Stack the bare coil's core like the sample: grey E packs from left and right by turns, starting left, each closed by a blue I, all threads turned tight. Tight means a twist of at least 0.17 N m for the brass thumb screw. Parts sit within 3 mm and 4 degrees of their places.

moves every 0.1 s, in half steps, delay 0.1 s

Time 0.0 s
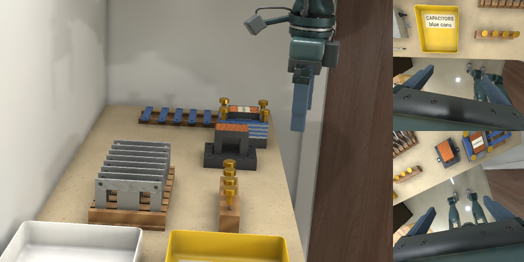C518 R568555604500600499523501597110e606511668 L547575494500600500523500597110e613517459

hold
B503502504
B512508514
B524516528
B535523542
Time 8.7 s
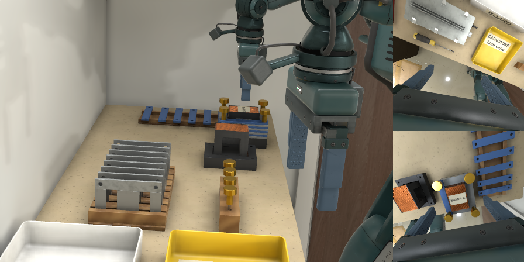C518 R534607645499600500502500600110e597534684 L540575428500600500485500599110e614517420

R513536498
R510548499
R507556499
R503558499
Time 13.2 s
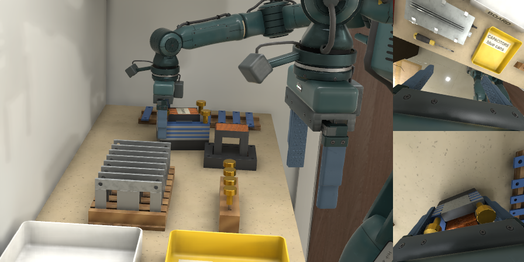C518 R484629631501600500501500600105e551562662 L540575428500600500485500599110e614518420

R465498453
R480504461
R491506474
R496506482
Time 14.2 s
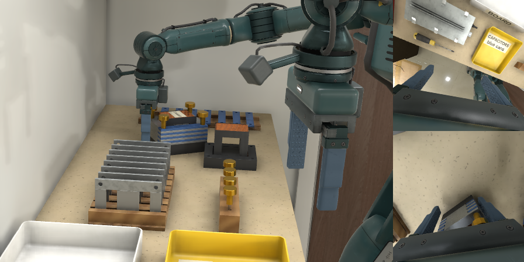C518 R476629623500600500502500600088e544565654 L540575428500600500485500599110e614518420

hold
hold
hold
R499500497500500500522
hold
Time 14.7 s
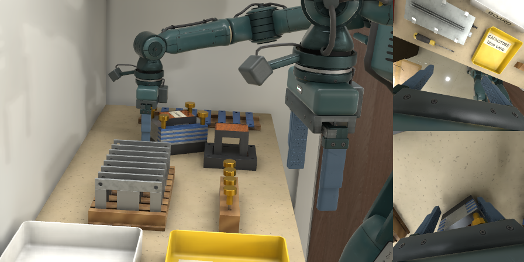C518 R476629623500600500502500600089e544565654 L540575428500600500485500599110e614518420

hold
hold
hold
hold
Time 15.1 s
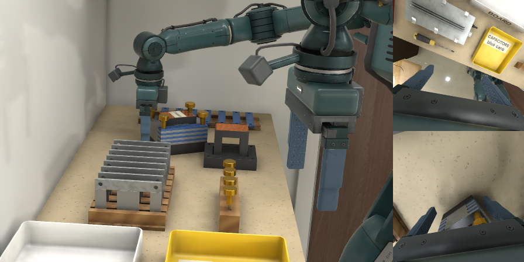C518 R476629623500600500502500600108e544565654 L540575428500600500485500599110e614518420

R500496500
R500490500
R500480500
R497466501
R497452501
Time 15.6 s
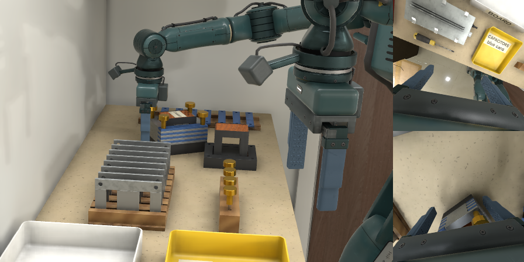C518 R476626623500600500502500600108e544563655 L540575428500600500485500599110e614518420

R498442499500502500500
R500436500500510500500
R510444503500524500500
R520458505500540500500
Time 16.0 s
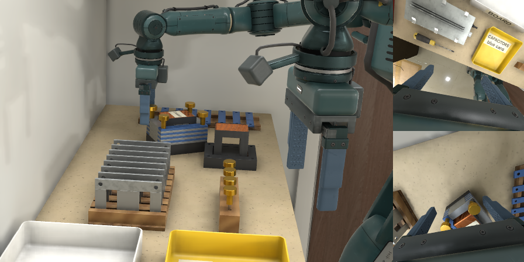C518 R476615623500600500505500600108e544560656 L540575428500600500485500599110e614518420

R533474507500562500500
R542486508500578500488e531490534
R550494510498586499500
R550494510498588499500
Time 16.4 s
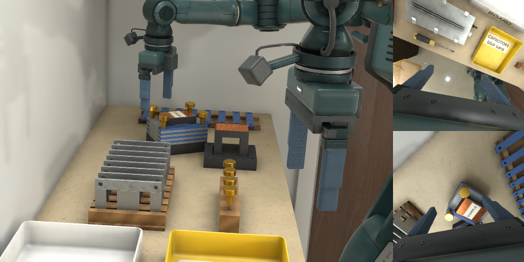C518 R482609625500600501545500589102e548558661 L540575428501600500485500599110e614518420

R543496508500578500500
R534498505500564500500
R523500504500544500500
R514500503500526500500
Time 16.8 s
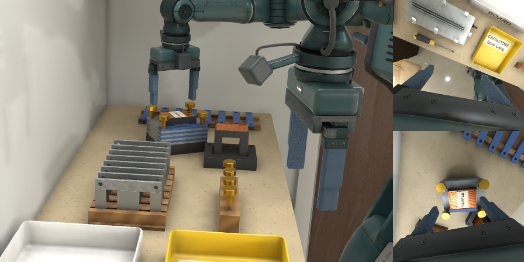C518 R492608627500600500586500550096e555557667 L540575428500600500485500599110e614518420

hold
hold
hold
hold
hold
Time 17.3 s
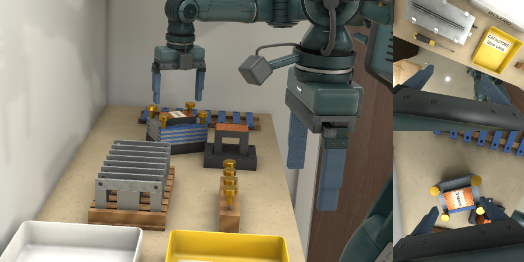C518 R493608627500600500592500540096e556557668 L540575428500600500485500599110e614518420

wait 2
R500504500
R500512500
R500522500
R500530500498498499500
R502534501
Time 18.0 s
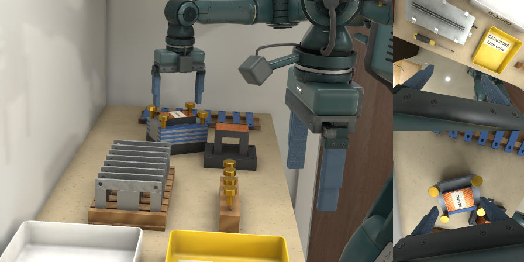C518 R493610627500600500592500540096e556557668 L540575428500600500485500599110e614518420

R501534503
R500528500
R500524500
R500516500
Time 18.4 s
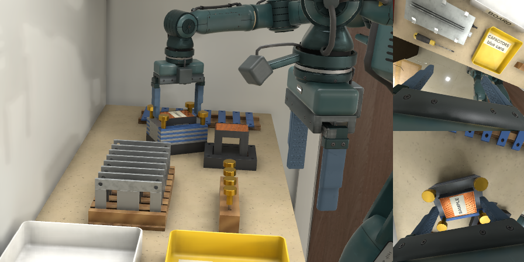C518 R493617627500600500591500541096e557560668 L540575428500600500485500599110e614518420

R500508500
R500504500
hold
hold
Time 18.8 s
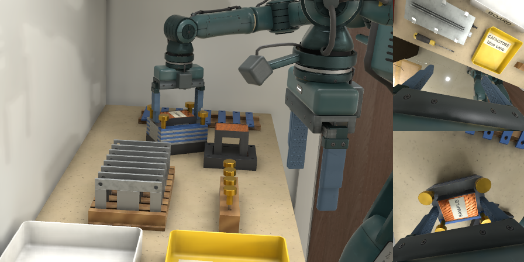C518 R493620627500600499591500541096e557560668 L540575428500600500485500599110e614518420

R500500500500500500464
hold
hold
hold
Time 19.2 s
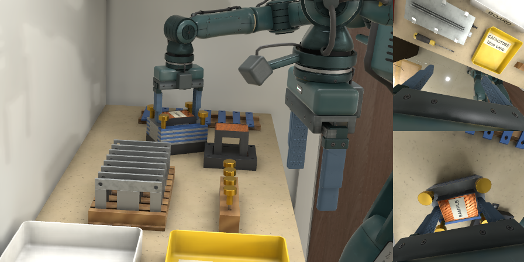C518 R493620627500600500591500541077e557560668 L540575428500600500485500599110e614518420

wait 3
R500496500
R498494499
R498488499
R498484499
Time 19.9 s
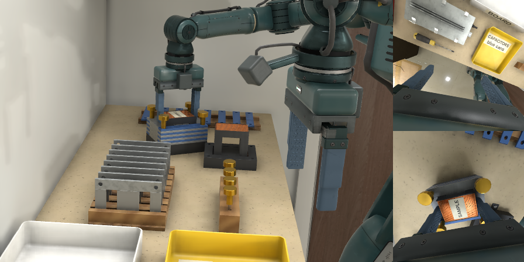C518 R494620627500600500591500541077e557560668 L540575428501600500485500599110e614518420

R498480499
R498478499
hold
hold
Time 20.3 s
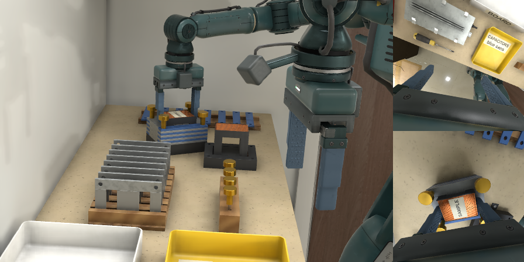C518 R494619627500600499591500541077e557560668 L540575428501600500485500599110e614518420

hold
R495484497
R487484495
R475484491
R462484486
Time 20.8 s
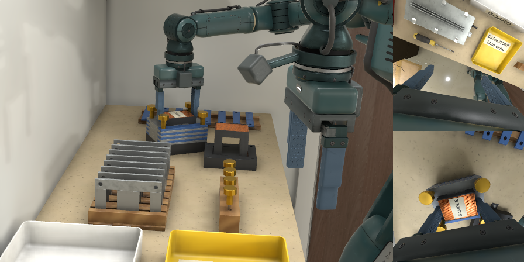C518 R493619627501600499591500541077e556560667 L540575428500600500485500599110e614518420

R451486481
R444488477
R447490479
R455490479e470496472
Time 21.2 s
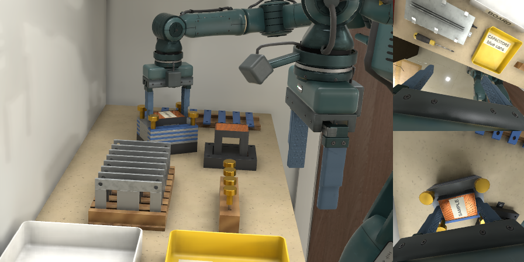C518 R487619625502600500591498541077e551562662 L540575428500600500485500599110e614518420

R464496482
R472506484
R477508487
R485508489
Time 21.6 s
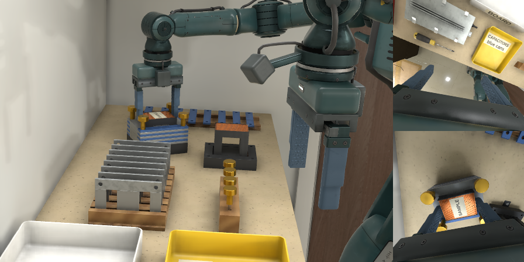C518 R481618624502600501591498541077e546562658 L540575428500600500485500599110e614517420

hold
R492508493498498503517
hold
hold
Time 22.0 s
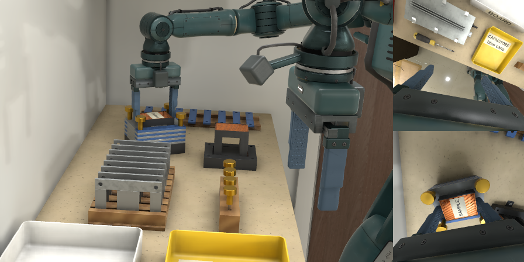C518 R480618623500600500591500541084e546562658 L540575428500600500485500599110e614517420

hold
hold
hold
hold
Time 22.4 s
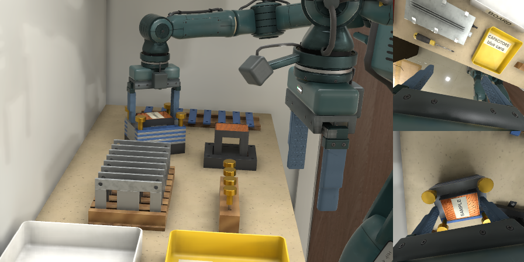C518 R479619622500600499591500542094e546562658 L540575428500600500485500599110e614517420

hold
R502492501
R501482498
R501464498
R505452498500494500500
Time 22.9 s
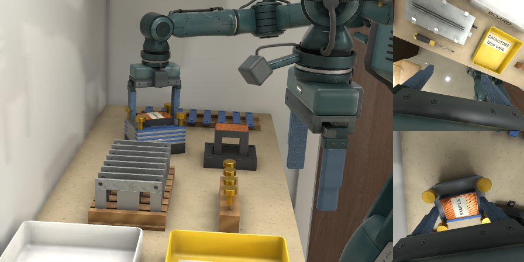C518 R480617622500600499591501541094e546562658 L540575428500600500485500599110e614517420

R514440496500478500500
R526434491500460500500
R540434486500438500500
R551440483501422498500
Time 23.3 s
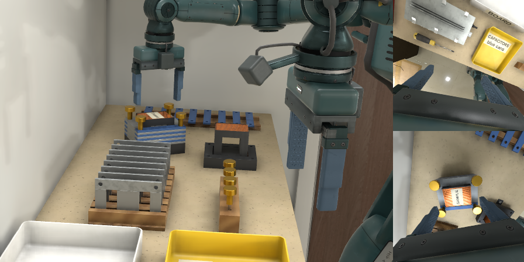C518 R483605621500600499583501555094e547558660 L540575428500600500485500599110e614517420

R551448483501422498500
R546456484500430500500e513478517
R534470489500450500500
R519482495500470500500
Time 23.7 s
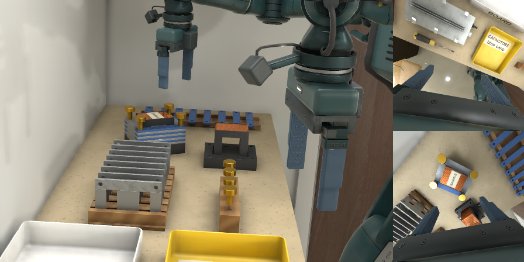C518 R494593618499600500537500593094e551552665 L540575428501600500485500599110e614518420

R506492497499486497500
R501496498
R500500500500500500500
R500500500
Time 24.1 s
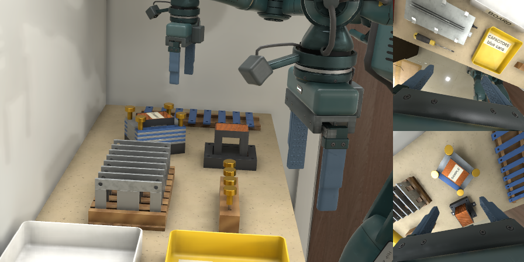C518 R496591617500600500528500596094e551552665 L540575428500600500485500599110e614517420

hold
hold
hold
L500502496501498503500
L501504489502496504500
